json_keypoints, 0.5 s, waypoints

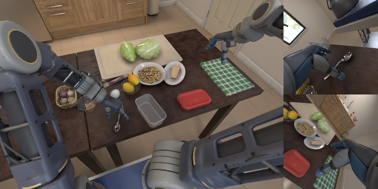R 506 -467 1056, 0 0 -100, 100 0 0, 81, tips 13 -10 103, 18 89 104, 3 90 105, -11 90 102. L 506 -41 819, -22 -7 -97, 45 88 -17, 54, tips 13 5 105, 15 -86 105, 5 -36 65, -8 -34 55. Camera 133 -26 1437, 58 -21 -79, -34 -94 0
{"right": {"points": [506.2, -467.3, 1175.5, 455.6, -467.3, 1055.6, 556.2, -467.3, 1055.4], "thumb": [12.5, -10.3, 103.3], "index": [17.8, 89.0, 104.3], "middle": [3.3, 89.6, 105.3], "ring": [-10.6, 89.9, 102.2]}, "left": {"points": [531.8, -32.7, 935.6, 522.2, -9.0, 812.7, 488.9, -73.6, 824.9], "thumb": [13.0, 5.5, 104.8], "index": [15.5, -85.7, 105.2], "middle": [5.2, -35.9, 64.8], "ring": [-8.2, -33.6, 55.1]}}

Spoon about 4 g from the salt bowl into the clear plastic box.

{"right": {"points": [506.2, -467.2, 1175.4, 455.8, -467.3, 1055.5, 556.4, -467.2, 1055.4]}, "left": {"points": [527.2, -47.9, 930.8, 519.7, -15.7, 811.3, 492.4, -71.7, 814.2], "thumb": [12.6, -2.2, 99.4], "index": [12.4, -73.7, 97.0], "middle": [5.3, -36.6, 62.8], "ring": [-8.2, -34.1, 55.3]}}
